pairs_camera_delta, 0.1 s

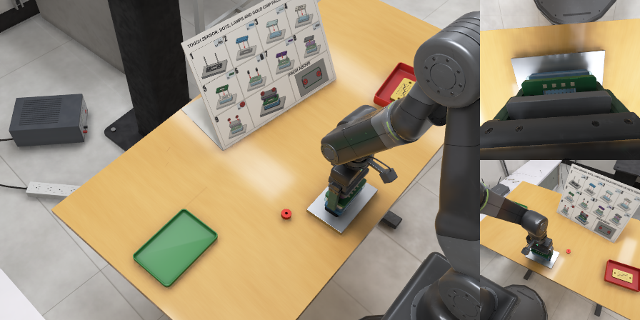R 248 70 1234, 0 60 80, -65 61 -46, 98. Base. Camera 1863, 0 -60 -80

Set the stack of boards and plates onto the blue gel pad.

position x=+0 y=+3 z=+5 rotation rx=+0.1 ry=+0.0 rz=+0.0 grip=-9 | base forward=+0 left=+0 turn_left=+0.0
